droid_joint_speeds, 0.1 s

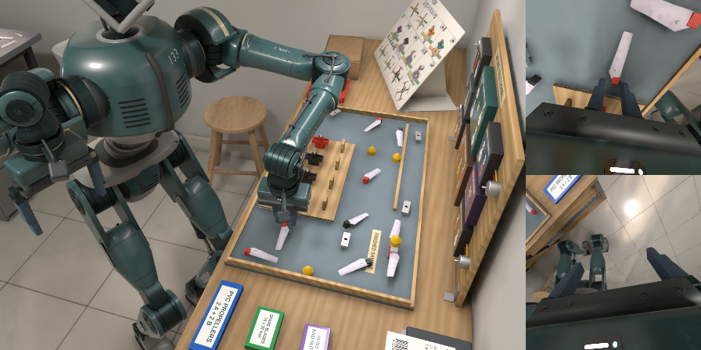R joints 133 77 -97 130 -60 110 -125, 280 -302 1059, 0 0 -100, 4 -100 0, 110. L joints 83 27 -97 101 84 -91 13, 410 104 808, -9 16 -98, -88 -47 0, 26. Torso joints 324. Base. Camera 910 -468 1589, -54 54 -65, 73 69 -3

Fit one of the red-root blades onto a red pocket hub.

[0.00, 0.00, 0.00, 0.00, 0.00, 0.00, 0.00, 0.00, -0.01, -0.01, 0.00, 0.00, -0.01, 0.01, 0.01, 0.76, 0.000, 0.000, 0.000, 0.00]
